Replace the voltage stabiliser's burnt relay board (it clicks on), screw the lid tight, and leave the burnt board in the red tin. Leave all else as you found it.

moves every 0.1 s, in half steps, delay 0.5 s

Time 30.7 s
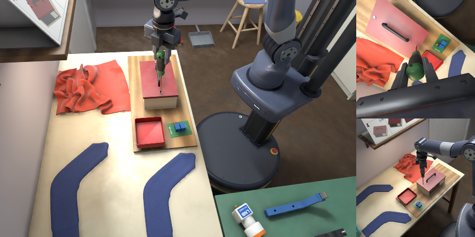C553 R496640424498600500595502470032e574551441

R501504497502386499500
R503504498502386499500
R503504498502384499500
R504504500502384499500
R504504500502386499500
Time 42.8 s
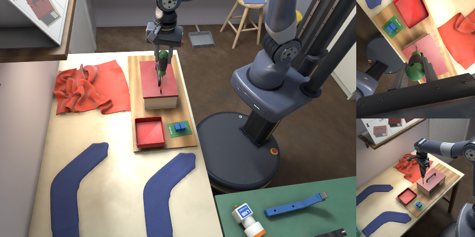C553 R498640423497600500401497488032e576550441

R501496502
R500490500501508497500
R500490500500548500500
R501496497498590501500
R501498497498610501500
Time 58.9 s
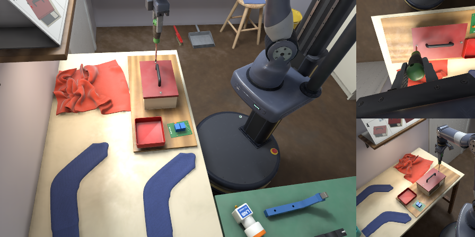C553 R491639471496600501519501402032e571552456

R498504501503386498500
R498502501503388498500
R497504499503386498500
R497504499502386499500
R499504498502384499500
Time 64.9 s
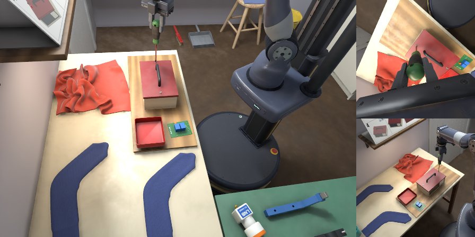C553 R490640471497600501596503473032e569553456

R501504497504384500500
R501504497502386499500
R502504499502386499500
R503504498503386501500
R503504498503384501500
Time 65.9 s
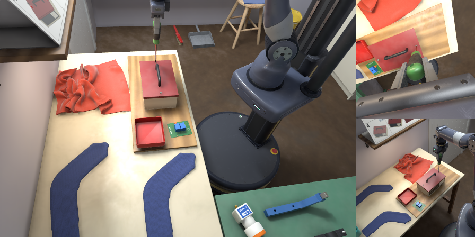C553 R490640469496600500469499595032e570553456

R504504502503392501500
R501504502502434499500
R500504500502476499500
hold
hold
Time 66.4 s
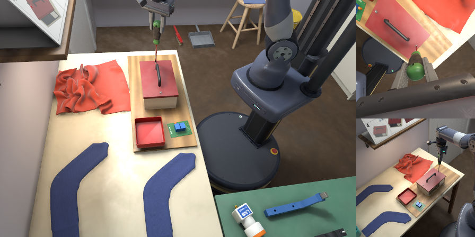C553 R491640469496600500402496517032e571552456

R501496502
R501488502500508500500
R500490500498548501500
R499494498498590501500
R497498499498608501500
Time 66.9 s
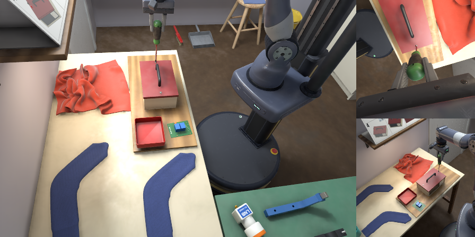C553 R491640469497600500401497488032e570552456

R497498499498614501500
R498498501498612501500
R498498501496614500500
R498500501496612500500
R499500503498612501500
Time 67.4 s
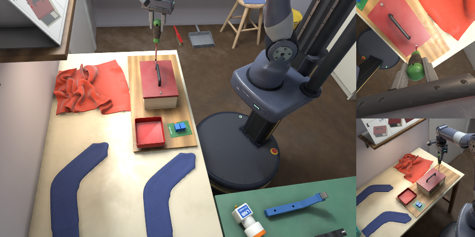C553 R490638469496600501410496544032e571552455

R499498503498614501500
R499498503498612501500
R499500503497612499500
R500500504497612499500
R502498503498614501500
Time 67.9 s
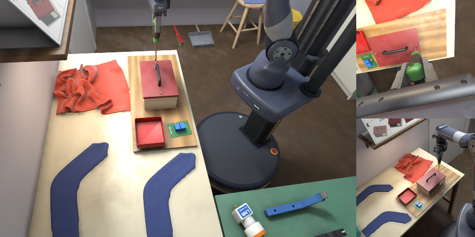C553 R489638470496600501496499600032e570552456

R502498503498614501500
R504498502497614502500
R504498502497614502500
R504498502498614501500
R505500501497614499500
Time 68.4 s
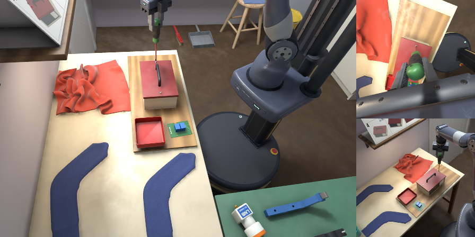C553 R489638471497600501586502551032e570553456

R504500500497612499500
R504500500498612501500
R503502498498612501500
R505502497498604501500
R503504498500566500500
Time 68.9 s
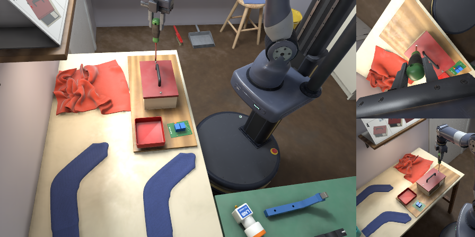C553 R490639471497600500585503448032e570552456

R503506501500516500500
R499506503500456500500
R499504503502410499500
R498504501504390500500
R497504499504386500500
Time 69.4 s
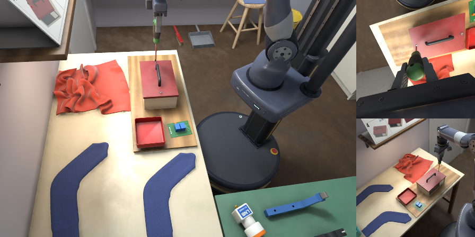C553 R491639471496600501510501401032e571552456

R496504500503384498500
R496504500502386499500
R498504501503386501500
R499504498503386501500
R499504498503386501500
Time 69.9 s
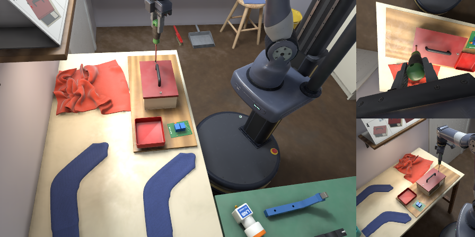C553 R490640471496600501576503435032e570552456

R498504497504386500500
R501504497504386500500
R501504497503386501500
R502504499503384501500
R502504496503386501500
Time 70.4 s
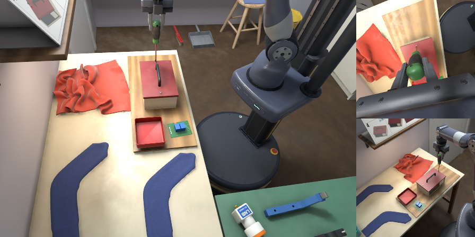C553 R489640471496600500593503537032e569553456

R503504498503386501500
R503504498503386501500
R503504498504386500500
R503504498504386500500
R503504501502384499500
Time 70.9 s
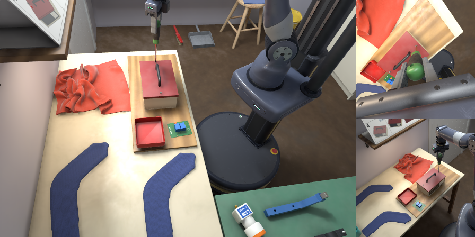C553 R489640470496600500511500599032e570553456

R504504502502386499500
R504504502503386501500
R504504502503392501500
R504504502503434501500
R501504502500478500500
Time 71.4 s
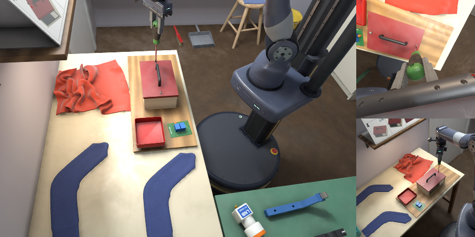C553 R490640469496600500418497556032e570552456

R501504502500496500500
hold
hold
R500496500
R500488500500508500500
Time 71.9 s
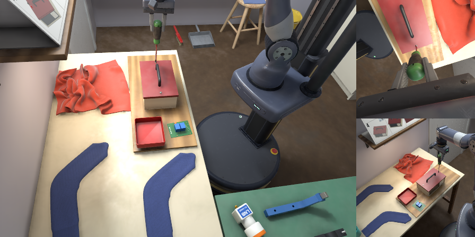C553 R491640470496600500401496488032e571552456

R500488500500548500500
R499494498498590501500
R497500499498610501500
R497500499497612499500
R497498499497614499500
R498498501498614501500
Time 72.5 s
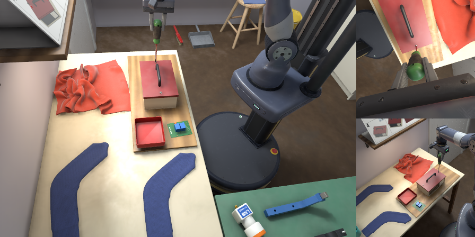C553 R491638470496600500400496495032e571552456

R498498501498614501500
R499498503497614502500
R499500503497614502500
R499500503497612499500
R499498503497612499500
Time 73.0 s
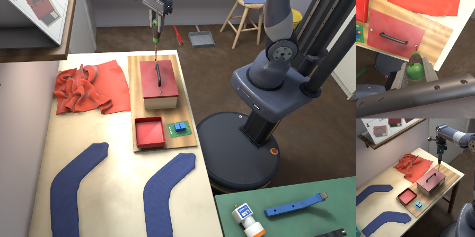C553 R490638469497600501445498583032e570552455

R500498504498614501500
R502498503498614501500
R502498503498614501500
R502498503498612501500
R504500502497612502500
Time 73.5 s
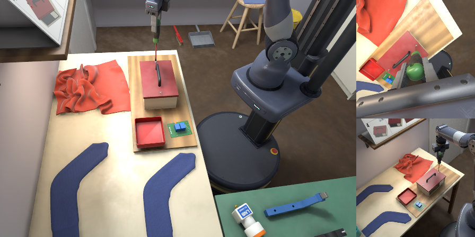C553 R489638470497600500547501588032e570553456

R505500501497614502500
R505498501497614499500
R504498500497614499500
R504500500498614501500
R506502499498614501500
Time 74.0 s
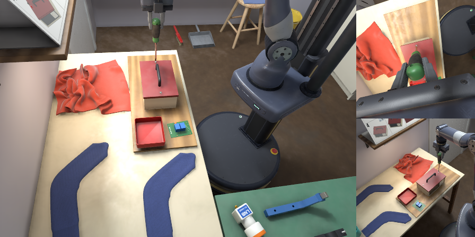C553 R489638471497600501600503500032e570552456

R503504498498604501500
R502506499498566501500
R502506499500514500500
R501506502502456499500
R498504501503410501500
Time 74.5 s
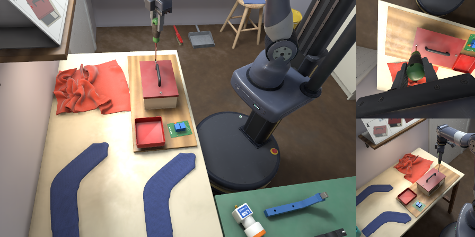C553 R490638471496600500547502412032e571552456

R497504502503390501500
R497504502502384499500
R497504502503384501500
R497504499503386501500
R499504498504386500500
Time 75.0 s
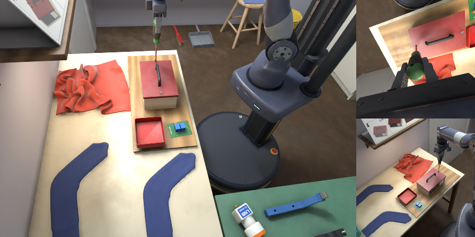C553 R490640471496600500532501405032e570552456

R498504497504384500500
R499504498503384501500
R499504498503386501500
R499504498503386501500
R501504497504384500500
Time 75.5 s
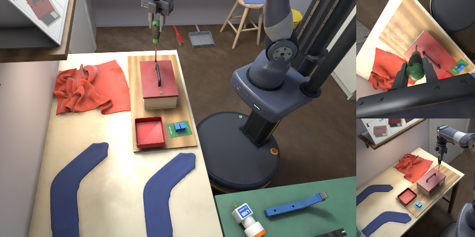C553 R490640471497600500599503483032e569553456

R501504497503384501500
R501504497503386501500
R503504498503386501500
R503504498503386501500
R503504498503386501500
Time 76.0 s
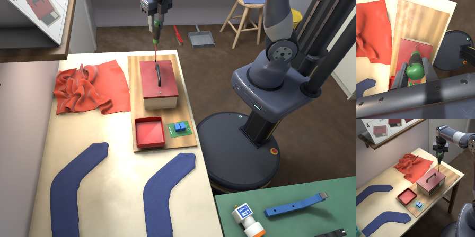C553 R489640470496600500561502579032e569553456

R504504500504386500500
R504504500503384501500
R504504502502384499500
R504504502502384499500
R504504502503394501500
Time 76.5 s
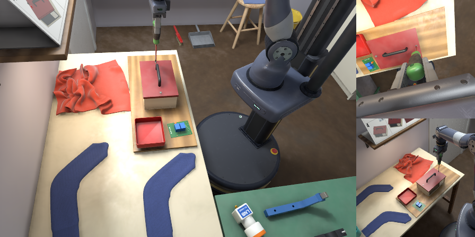C553 R490640469496600500459498591032e570552456

R503504501503434501500
R501504502502476499500
hold
hold
R501496502
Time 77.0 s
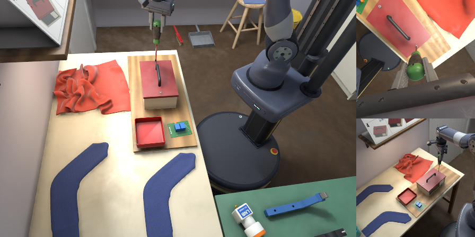C553 R491640469496600500400496507032e571552456

R501488502500508500500
R500488500498548501500
R499494498498590501500
R499498498498610501500
R497500499498612501500
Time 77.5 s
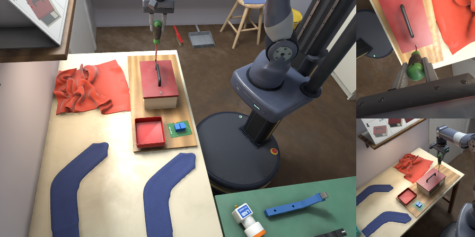C553 R491640470497600500401497488032e571552456

R497500499497612499500
R497500499497614499500
R498498501498614501500
R499498503497612502500
R499498503497612502500
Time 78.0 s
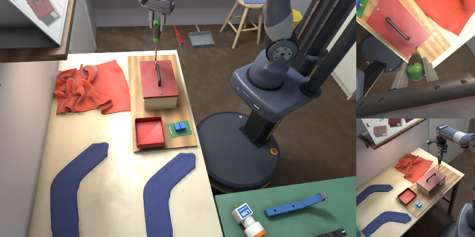C553 R490638469496600500415496553032e571552455

R499498503497612499500
R500498504497614499500
R500500504498614501500
R502500503498614501500
R502498503498612501500
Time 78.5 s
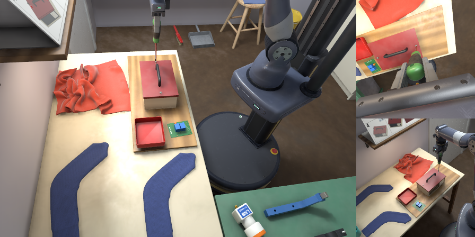C553 R489638470496600500506500600032e570552456

R502498503498614501500
R504498502498612501500
R505498501497614502500
R505498501497614502500
R504500500497614499500
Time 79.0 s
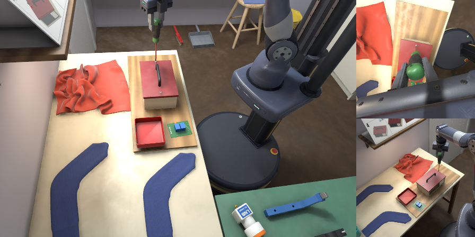C553 R489638471497600501591503541032e570552456

R504502500497612499500
R504502500498614501500
R503502498498606501500
R503504498498564501500
R502506499500514500500
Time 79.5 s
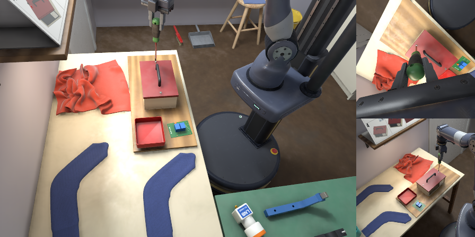C553 R490638471496600500579503439032e570552456

R498506501502456499500
R497506502502410499500
R498504501503390501500
R498504501503388501500
R498504501503388501500
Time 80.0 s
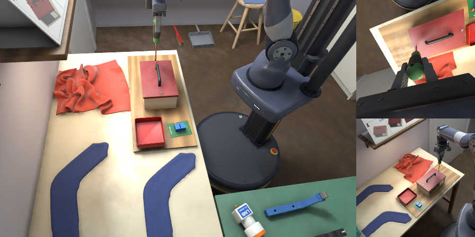C553 R491639471496600500510501400032e571552456

R498504501503384498500
R497504499504384500500
R497506499504386500500
R499504498503386501500
R499504498503386501500
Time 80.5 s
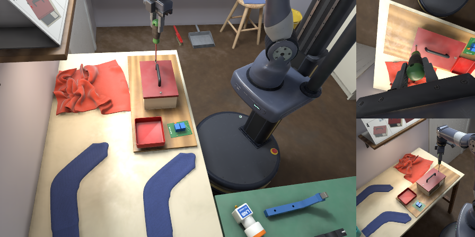C553 R490640471496600500582503443032e570552456

R499504498503386501500
R501504497504386500500
R501504497503384501500
R502504499503386501500
R502504499503388501500
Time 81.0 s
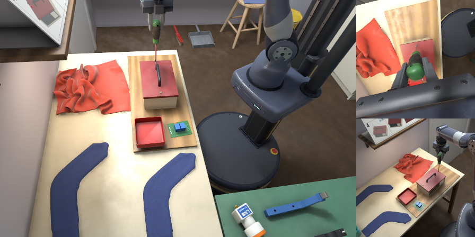C553 R489640470496600500588503547032e569553456

R503504498503388501500
R503504498503386501500
R503504498503386501500
R504504500503386501500
R503504501503384501500
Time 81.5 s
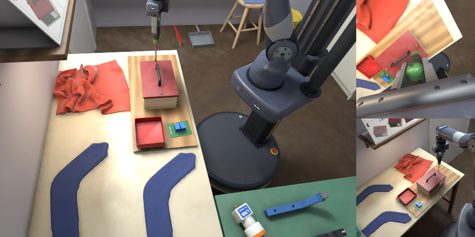C553 R489640470497600500500500600032e569553456

R504504502503384501500
R504504502502394499500
R501504502500434500500
R501506502500476500500
hold
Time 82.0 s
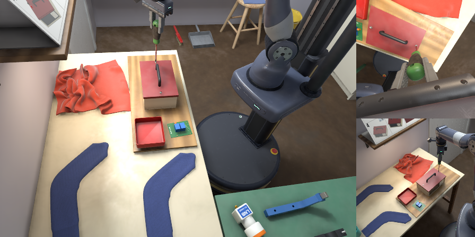C553 R490640469496600501412497548032e570552455

hold
R500496500
R500488500500508500500
R500490500498548501500
R499494498498592501500
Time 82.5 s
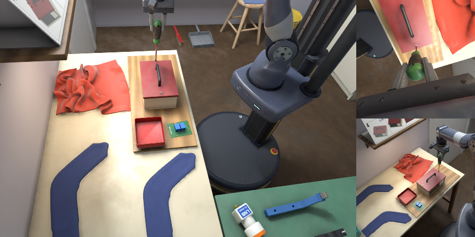C553 R491640470497600500401497487032e571552456

R499498498498610501500
R497498499498612501500
R498498501497612499500
R498500501496614500500
R498500501497612502500
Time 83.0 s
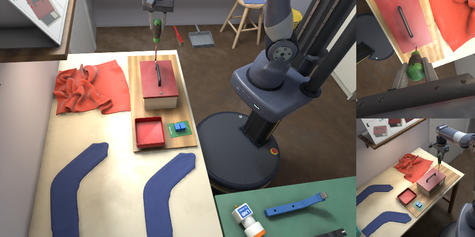C553 R490638470496600500401496513032e571552455

R499498503498614501500
R499498503497612499500
R499498503497612499500
R499498503498614501500
R500500504498612501500
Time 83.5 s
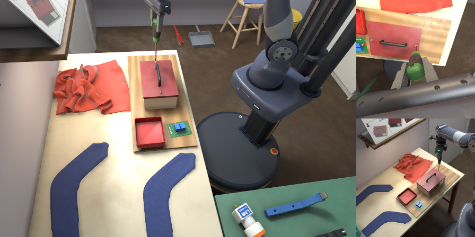C553 R490638469496600500465499593032e570552456

R502500503498614501500
R502498503498612501500
R504498502497612502500
R504498502497614502500
R504498502497614499500
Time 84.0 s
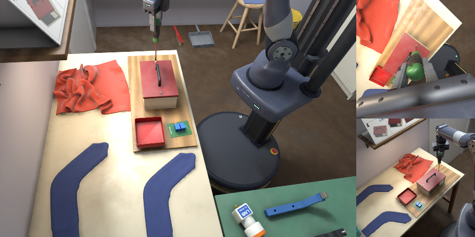C553 R489638470496600501565502576032e570552456

R504500502497612499500
R504500500498612501500
R506500499498614501500
R506500499498614501500
R503502498498604501500
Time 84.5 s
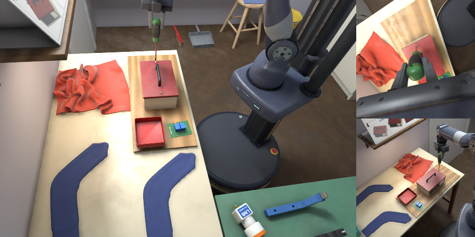C553 R490638471496600500597504478032e570552456

R502502499498566501500
R502500499
hold
R502498499500500500500
hold
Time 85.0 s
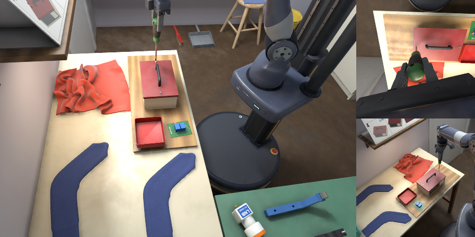C553 R491638471496600501528502404032e571552456

hold
R501502502
R501506502500492500500
R500506500502452499500
R498504501502408499500
R497504502502390499500
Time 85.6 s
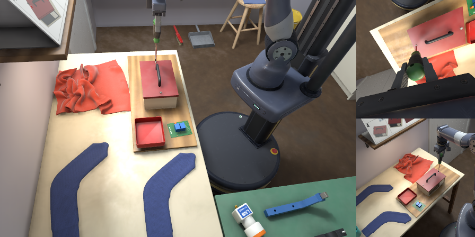C553 R491639471496600500508501400032e571552456

R498504501503386501500
R498502501503384501500
R497502499504384500500
R497504499504384500500
R497504499503384501500
